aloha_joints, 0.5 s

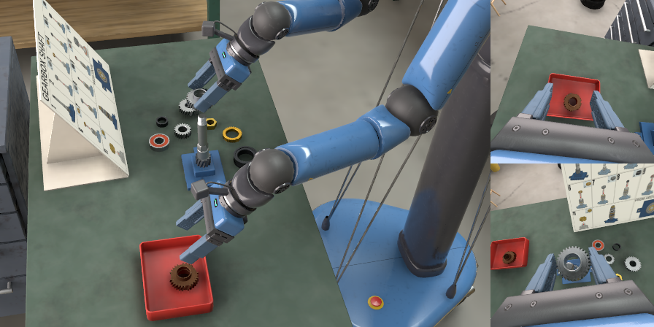R joints -36 15 96 -23 -75 -148, 587 47 223, 67 2 -74, 4 -100 0, 58. L joints 21 17 81 18 -60 153, 663 371 157, 67 -4 -74, -6 -100 0, 68. Torso joints 845. Base. Camera 740 1128 1155, -16 -67 -72, -98 21 3
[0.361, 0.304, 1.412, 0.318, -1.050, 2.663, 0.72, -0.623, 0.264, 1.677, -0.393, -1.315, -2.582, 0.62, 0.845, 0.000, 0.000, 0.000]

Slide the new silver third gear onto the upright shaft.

[0.362, 0.304, 1.412, 0.320, -1.050, 2.661, 0.72, -0.637, 0.260, 1.621, -0.380, -1.243, -2.587, 0.51, 0.845, 0.000, 0.000, 0.000]
